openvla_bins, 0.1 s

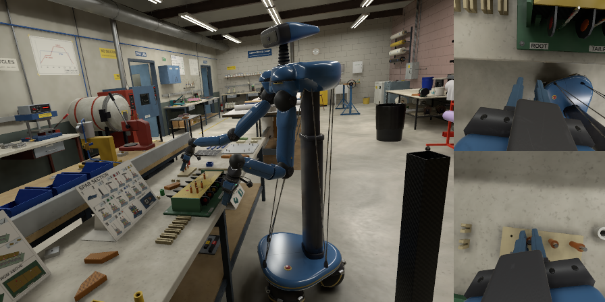R -338 138 2047, -39 89 23, -1 -25 97, 13. L -3 250 1339, -23 90 37, 40 -26 88, 26. Base. Camera 1434, -9 -96 -25

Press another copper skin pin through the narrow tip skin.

128 127 128 128 128 128 0 128 128 128 128 128 128 71 128 128 128
